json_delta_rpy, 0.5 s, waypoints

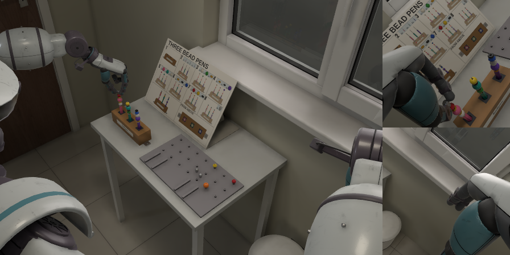R 594 -582 1175, -1 0 -100, 100 0 -1, 119, tips 21 -14 152, 30 130 154, 6 130 155. L 766 390 889, 4 -2 -100, -81 59 -4, 0, tips 16 -43 153, 31 -69 155, 9 -56 87. Base. Camera -16 -640 1823, 57 47 -67, 64 -77 0

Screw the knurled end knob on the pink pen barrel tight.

{"right": {"position": {"x": 0.1, "y": 0.0, "z": 0.0}}, "left": {"position": {"x": 0.9, "y": 0.4, "z": -0.1}, "grip": 0.06, "thumb": {"thumb_x": 7.8, "thumb_y": 3.9, "thumb_z": -0.4}, "index": {"index_x": -6.6, "index_y": -3.9, "index_z": -0.1}, "middle": {"middle_x": 0.0, "middle_y": 0.0, "middle_z": -0.3}}}
